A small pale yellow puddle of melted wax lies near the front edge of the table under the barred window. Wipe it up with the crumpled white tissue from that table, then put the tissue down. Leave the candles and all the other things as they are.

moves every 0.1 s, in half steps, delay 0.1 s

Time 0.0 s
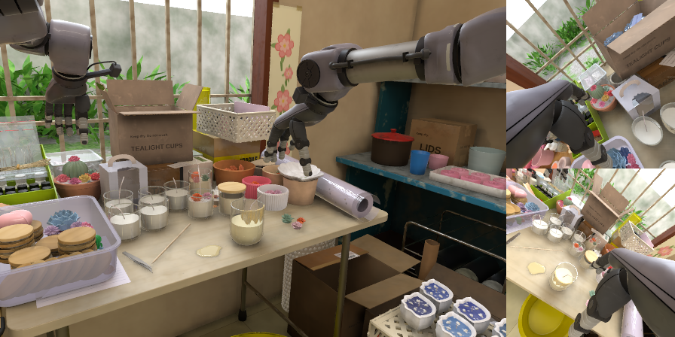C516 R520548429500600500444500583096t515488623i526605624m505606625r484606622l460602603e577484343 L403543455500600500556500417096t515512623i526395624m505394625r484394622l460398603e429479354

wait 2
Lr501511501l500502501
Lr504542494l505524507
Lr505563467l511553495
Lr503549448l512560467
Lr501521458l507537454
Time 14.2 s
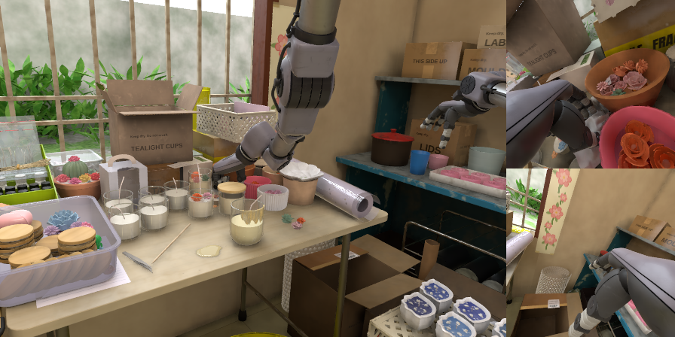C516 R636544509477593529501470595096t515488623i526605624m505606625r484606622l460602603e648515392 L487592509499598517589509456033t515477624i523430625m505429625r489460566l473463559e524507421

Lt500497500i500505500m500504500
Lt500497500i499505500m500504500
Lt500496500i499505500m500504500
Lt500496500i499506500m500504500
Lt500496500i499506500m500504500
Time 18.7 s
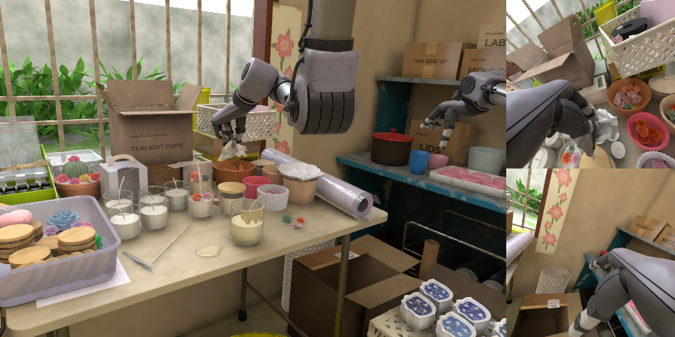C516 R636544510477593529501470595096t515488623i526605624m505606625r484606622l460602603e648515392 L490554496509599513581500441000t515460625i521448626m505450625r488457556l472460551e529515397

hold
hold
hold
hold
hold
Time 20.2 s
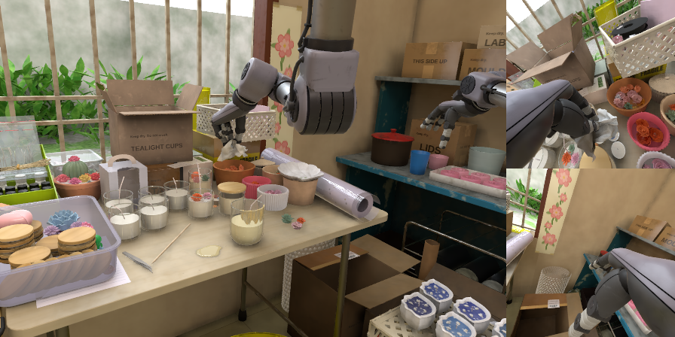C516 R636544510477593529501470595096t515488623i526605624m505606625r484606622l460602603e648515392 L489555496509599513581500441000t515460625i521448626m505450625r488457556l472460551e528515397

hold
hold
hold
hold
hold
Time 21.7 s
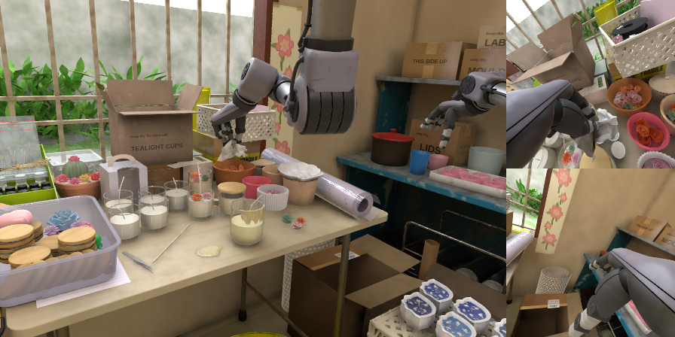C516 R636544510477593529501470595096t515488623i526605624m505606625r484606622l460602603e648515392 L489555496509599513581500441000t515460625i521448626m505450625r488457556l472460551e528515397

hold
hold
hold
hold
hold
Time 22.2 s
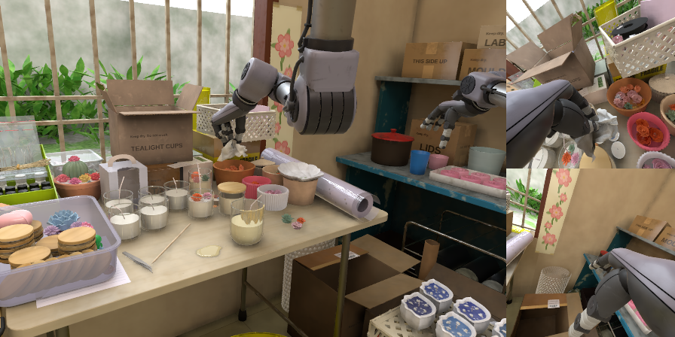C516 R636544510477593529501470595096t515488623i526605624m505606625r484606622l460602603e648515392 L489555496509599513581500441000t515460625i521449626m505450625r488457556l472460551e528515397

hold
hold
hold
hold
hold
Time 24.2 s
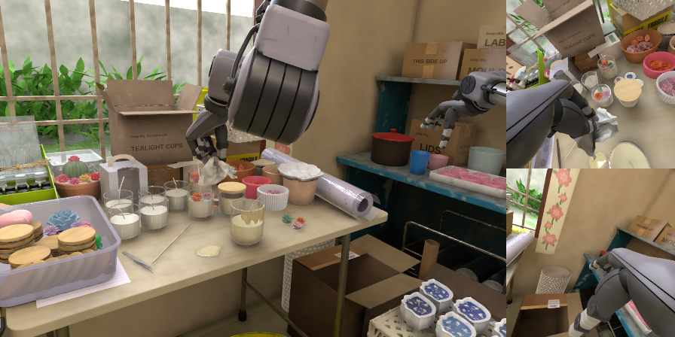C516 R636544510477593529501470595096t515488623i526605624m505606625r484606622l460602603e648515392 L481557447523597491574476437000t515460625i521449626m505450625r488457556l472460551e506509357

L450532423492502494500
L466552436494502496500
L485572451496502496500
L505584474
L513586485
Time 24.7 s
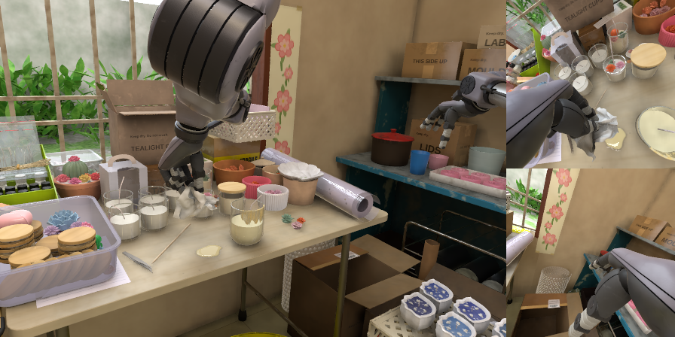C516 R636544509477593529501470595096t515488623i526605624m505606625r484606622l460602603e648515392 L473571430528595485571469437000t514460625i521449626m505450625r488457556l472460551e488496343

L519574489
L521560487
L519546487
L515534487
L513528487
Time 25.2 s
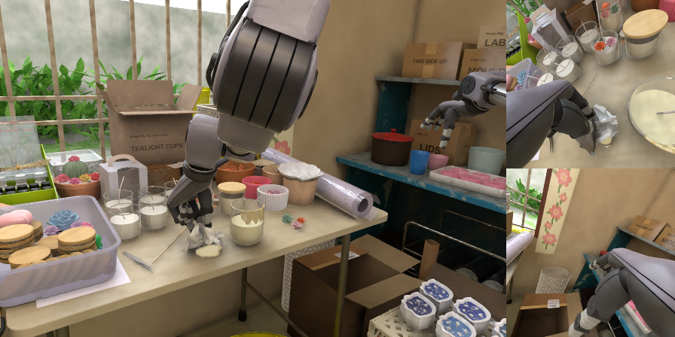C516 R636544510477593529501470595096t515488623i526605624m505606625r484606622l460602603e648515392 L478588426528595485571469437000t514460625i521449626m505450625r488457556l472460551e502504345

L511522489
hold
L502504500
hold
L500500500
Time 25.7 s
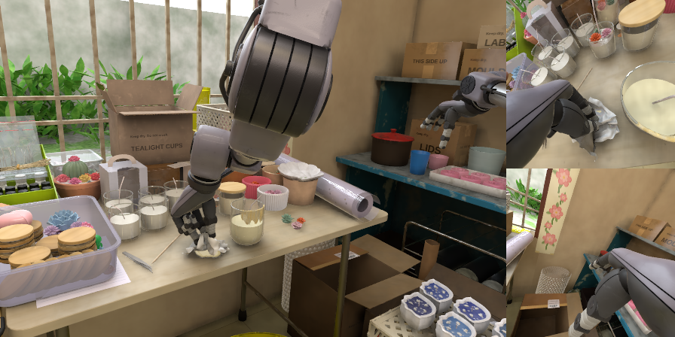C516 R636544510477593529501470595096t515488623i526605624m505606625r484606622l460602603e648515392 L480592425528595485572469437000t514460625i521449626m505450625r488457556l472460551e506505345

hold
hold
hold
L500506498
L500510496
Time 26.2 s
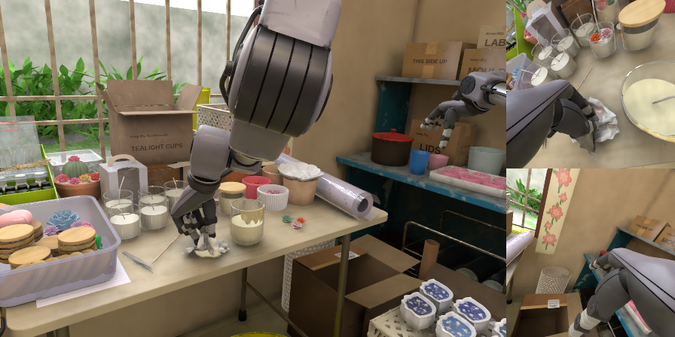C516 R636544510477593529501470595096t515488623i526605624m505606625r484606622l460602603e648515392 L480592425528595485572469437000t514460625i521449626m505450625r488457556l472460551e506505345

L500510496
L500512498
L500512500
L502498500
hold
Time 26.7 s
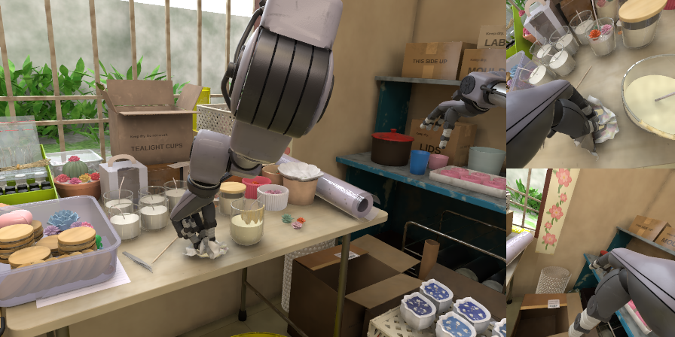C516 R636544510477593529501470595096t515488623i526605624m505606625r484606622l460602603e648515392 L479594424528595485571469437000t514461625i521450625m505451625r488457556l472460551e507505345

hold
hold
L500500500
hold
hold
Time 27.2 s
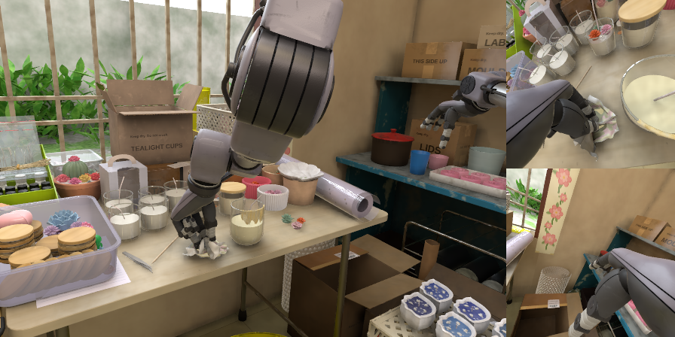C516 R636544510477593529501470595096t515488623i526605624m505606625r484606622l460602603e648515392 L480593424528595485572469437000t514461625i521449626m505451625r488457556l472460551e507505345

hold
hold
hold
hold
hold
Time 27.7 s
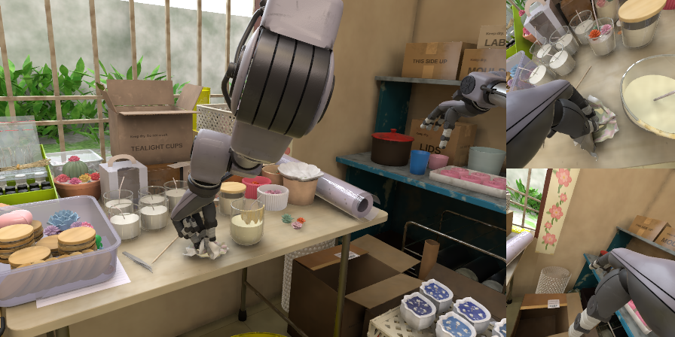C516 R636544510477593529501470595096t515488623i526605624m505606625r484606622l460602603e648515392 L480593424528595485572469437000t514461625i521449626m505451625r488457556l472460551e507505345

hold
hold
hold
hold
hold
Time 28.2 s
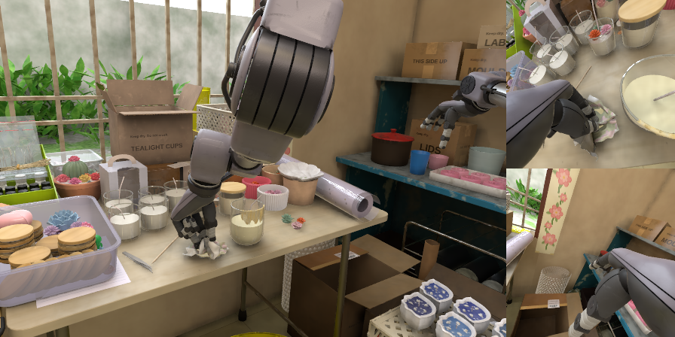C516 R636544510477593529501470595096t515488623i526605624m505606625r484606622l460602603e648515392 L480593424528595485572469437000t514461625i521449626m505451625r488457556l472460551e507505345

hold
hold
hold
hold
hold
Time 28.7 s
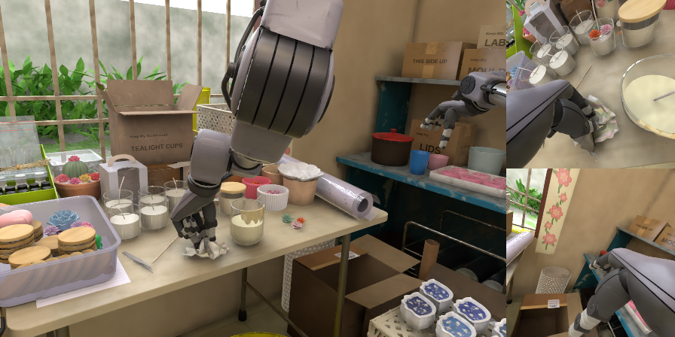C516 R636544510477593529501470595096t515488623i526605624m505606625r484606622l460602603e648515392 L480593424528595485572469437000t514461625i521449626m505451625r488457556l472460551e507505345

hold
L502500500
hold
hold
hold
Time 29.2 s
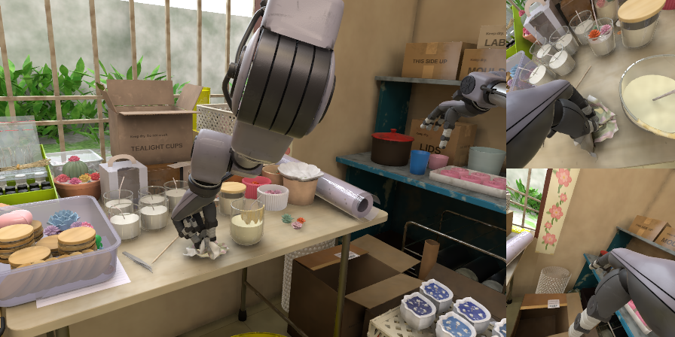C516 R636544510477593529501470595096t515488623i526605624m505606625r484606622l460602603e648515392 L480593424528595485572469437000t514461625i521449626m505451625r488457556l472460551e507505345

hold
hold
L500500498
hold
hold
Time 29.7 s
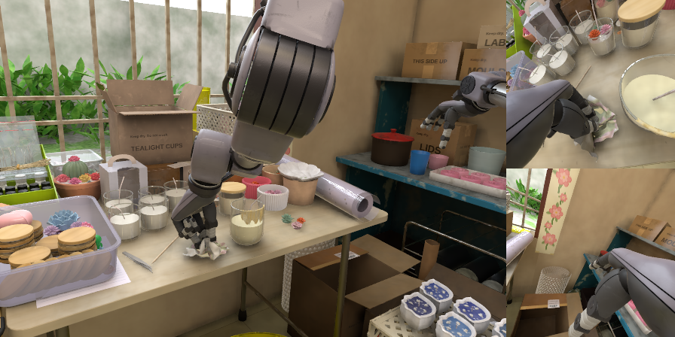C516 R636544510477593529501470595096t515488623i526605624m505606625r484606622l460602603e648515392 L480593424528595485572469437000t514461625i521449626m505451625r488457556l472460551e507505345

hold
hold
L502500500
hold
hold
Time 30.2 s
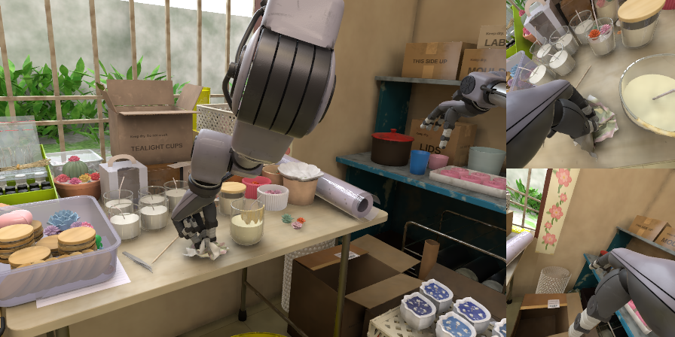C516 R636544510477593529501470595096t515488623i526605624m505606625r484606622l460602603e648515392 L480593424528595485572469437000t514461625i521449626m505451625r488457556l472460551e507505345

hold
hold
hold
hold
L500502498
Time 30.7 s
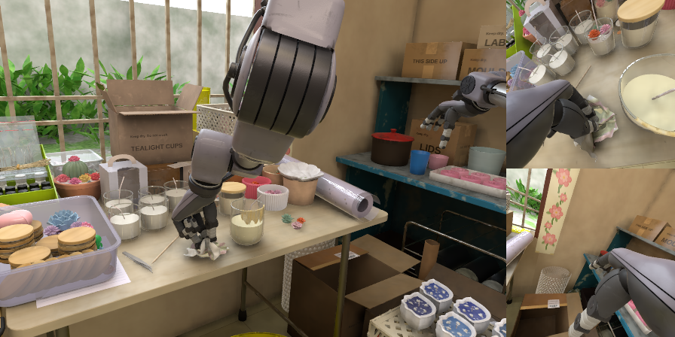C516 R636544510477593529501470595096t515488623i526605624m505606625r484606622l460602603e648515392 L480593424528595485572469437000t514461625i521449626m505451625r488457556l472460551e507505345

hold
hold
hold
hold
L502500498
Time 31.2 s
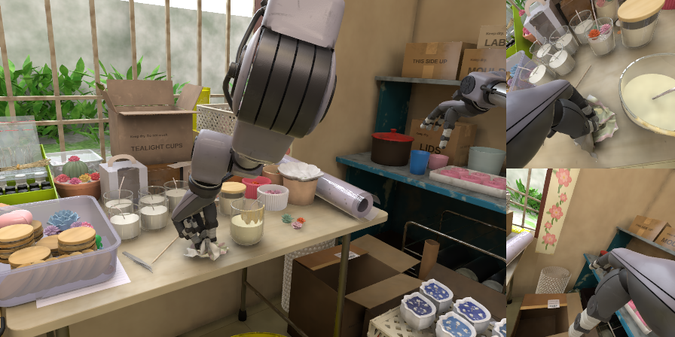C516 R636544510477593529501470595096t515488623i526605624m505606625r484606622l460602603e648515392 L480594424528595485572469437000t514461625i521449626m505451625r488457556l472460551e507505345

hold
hold
hold
hold
hold
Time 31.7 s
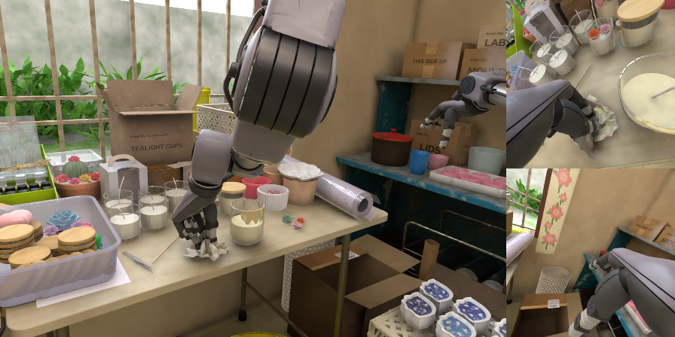C516 R636544510477593529501470595096t515488623i526605624m505606625r484606622l460602603e648515392 L480594424528595485572469437000t514461625i521449626m505451625r488457556l472460551e507505345

hold
hold
hold
L502500500
hold
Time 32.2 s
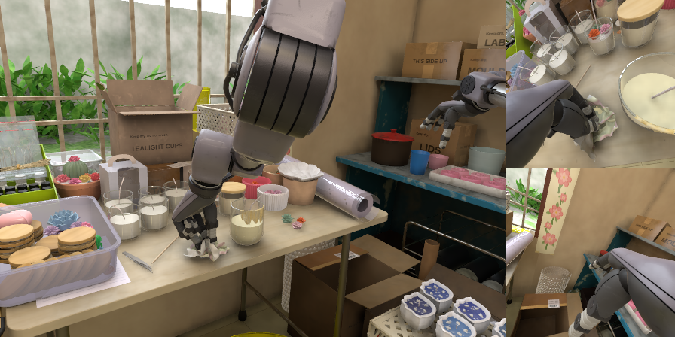C516 R636544510477593529501470595096t515488623i526605624m505606625r484606622l460602603e648515392 L480594424528595485572469437000t514461625i521449626m505451625r488457556l472460551e507505345

hold
hold
hold
hold
hold
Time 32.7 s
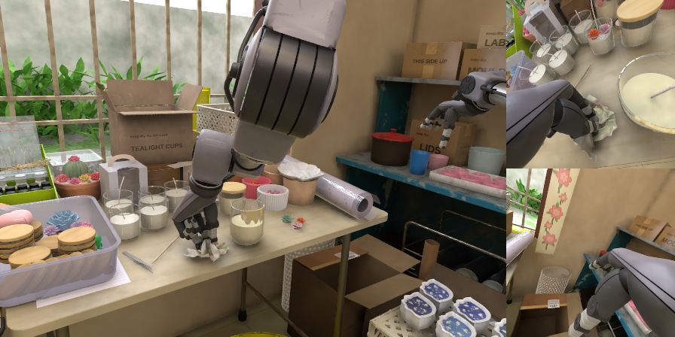C516 R636544510477593529501470595096t515488623i526605624m505606625r484606622l460602603e648515392 L481594424528595485572469437000t514461625i521449626m505451625r488457556l472460551e508505345

hold
L500502498
hold
hold
hold
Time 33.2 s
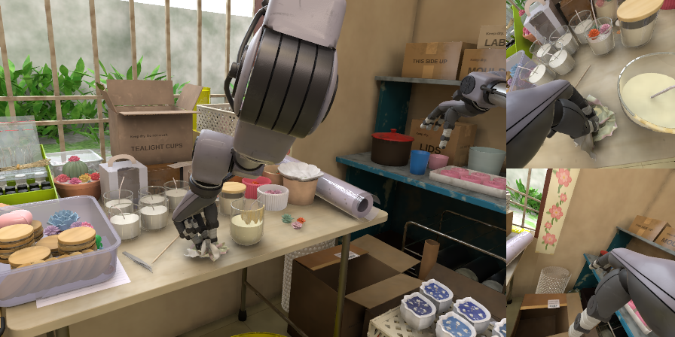C516 R636544510477593529501470595096t515488623i526605624m505606625r484606622l460602603e648515392 L480594423528595485572469437000t514461625i521449626m505451625r488457556l472460551e508505345

hold
hold
L502500498
hold
hold
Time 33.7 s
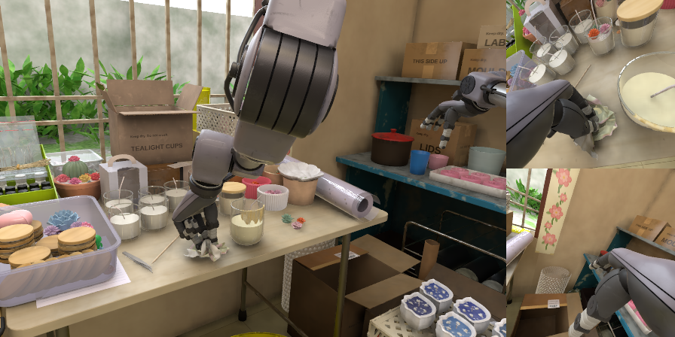C516 R636544510477593529501470595096t515488623i526605624m505606625r484606622l460602603e648515392 L481594423528595485572469437000t514461625i521449626m505451625r488457556l472460551e508505344

hold
hold
hold
L502502500
hold
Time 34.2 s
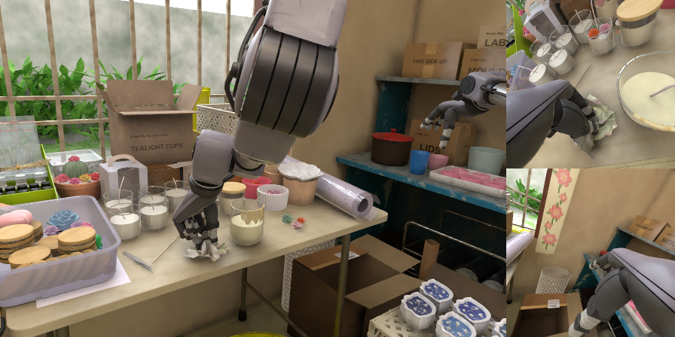C516 R636544510477593529501470595096t515488623i526605624m505606625r484606622l460602603e648515392 L481594423528595485572469437000t514461625i521449626m505451625r488457556l472460551e508505344

hold
hold
hold
hold
hold
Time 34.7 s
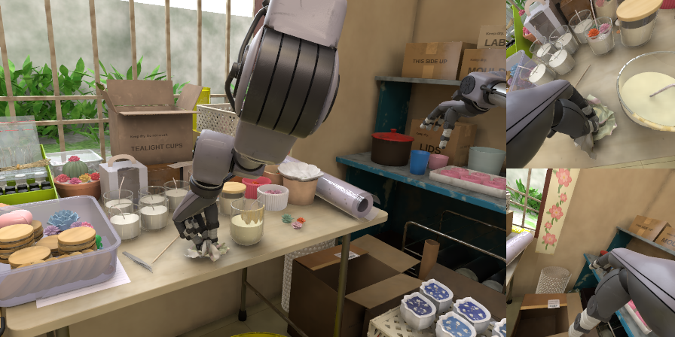C516 R636544510477593529501470595096t515488623i526605624m505606625r484606622l460602603e648515392 L481594423527595485572469437000t514461625i521449626m505451625r488457556l472460551e508505344

hold
hold
L504502500
hold
hold
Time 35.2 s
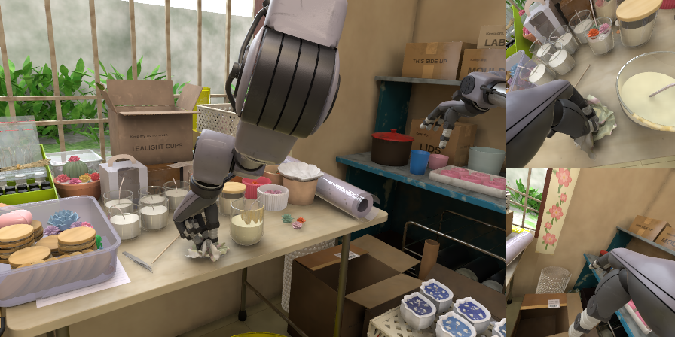C516 R636544510477593529501470595096t515488623i526605624m505606625r484606622l460602603e648515392 L481594423528595485572469437000t514461625i521449626m505451625r488457556l472460551e508505344

hold
hold
hold
hold
hold
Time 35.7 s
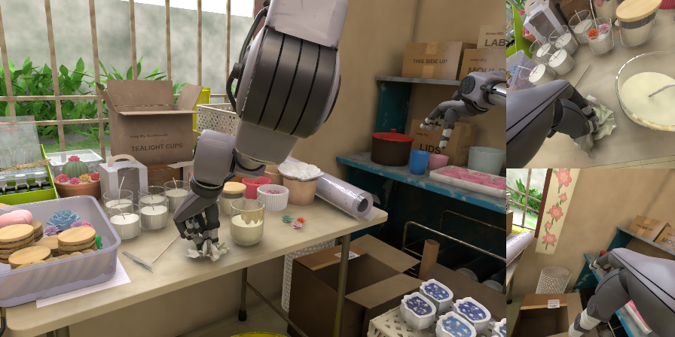C516 R636544510477593529501470595096t515488623i526605624m505606625r484606622l460602603e648515392 L481594423528595485572469437000t514461625i521449626m505451625r488457556l472460551e508505344

hold
hold
L502502498
hold
hold
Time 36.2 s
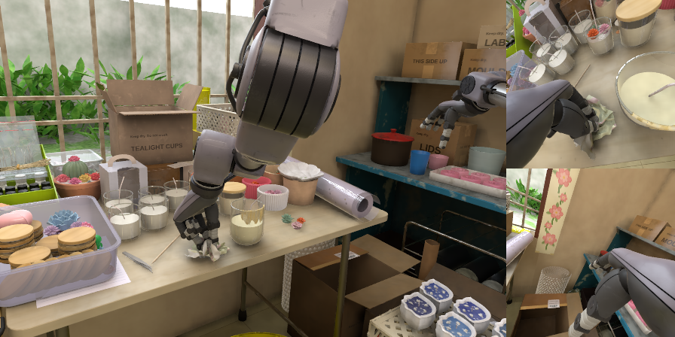C516 R636544510477593529501470595096t515488623i526605624m505606625r484606622l460602603e648515392 L481594423528595485572469437000t514461625i521449626m505451625r488457556l472460551e508505344

hold
L504502500
hold
hold
hold
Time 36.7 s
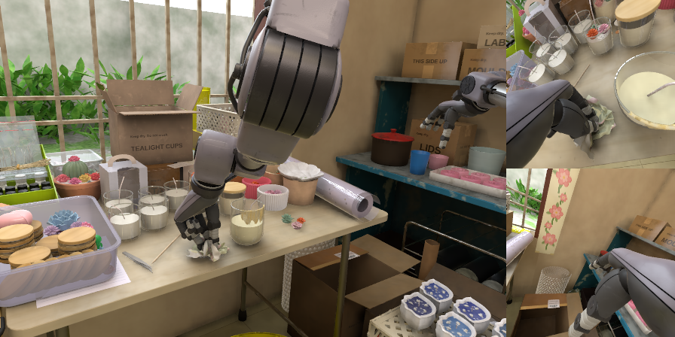C516 R636544510477593529501470595096t515488623i526605624m505606625r484606622l460602603e648515392 L481594423528595485572469437000t514461625i521449626m505451625r488457556l472460551e509505344

hold
L502502498
hold
hold
hold
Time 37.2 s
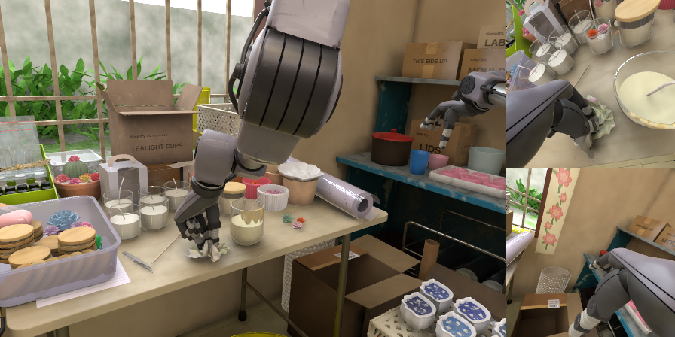C516 R636544510477593529501470595096t515488623i526605624m505606625r484606622l460602603e648515392 L482594423528595485572469437000t514461625i521449626m505451625r488457556l472460551e509505344

hold
hold
hold
hold
L502502498
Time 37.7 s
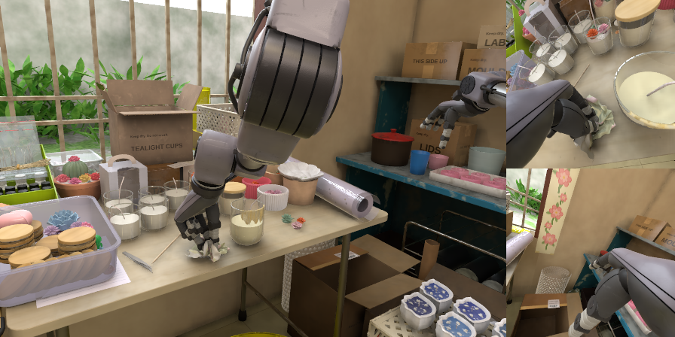C516 R636544510477593529501470595096t515488623i526605624m505606625r484606622l460602603e648515392 L482594423528595485572469437000t514461625i521449626m505451625r488457556l472460551e509505344

hold
hold
L502502500
hold
hold
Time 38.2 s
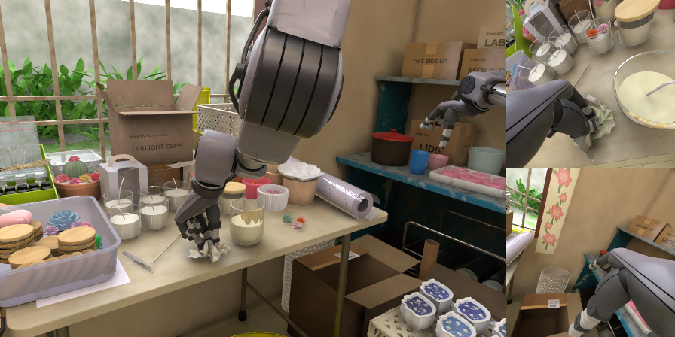C516 R636544510477593529501470595096t515488623i526605624m505606625r484606622l460602603e648515392 L482594423528595485572469437000t514461625i521449626m505451625r488457556l472460551e509505344

hold
hold
L502502498
hold
hold
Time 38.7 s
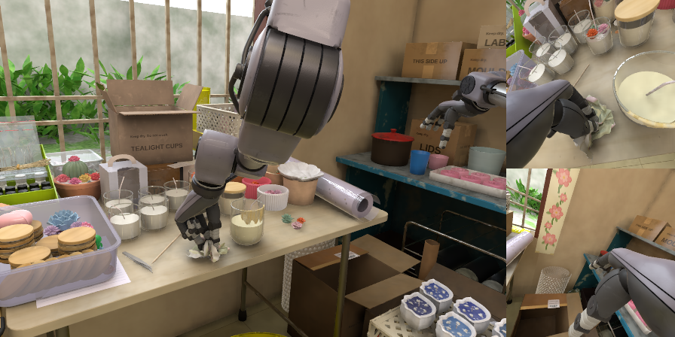C516 R636544510477593529501470595096t515488623i526605624m505606625r484606622l460602603e648515392 L482594423528595485572469437000t514461625i521449626m505451625r488457556l472460551e509505344

L502502500
hold
hold
hold
hold
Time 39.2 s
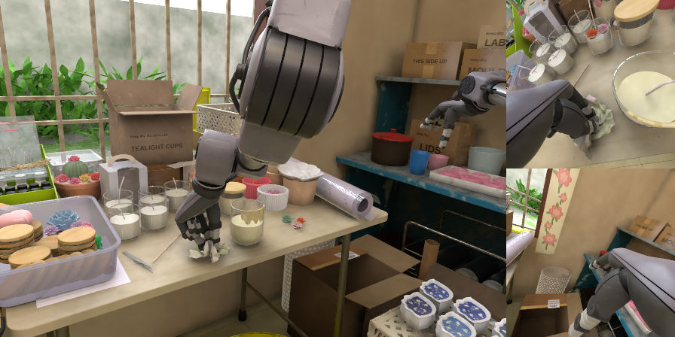C516 R636544510477593529501470595096t515488623i526605624m505606625r484606622l460602603e648515392 L482594423528595485572469437000t514461625i521449626m505451625r488457556l472460551e509505344

L502502498
hold
hold
L502502500
hold
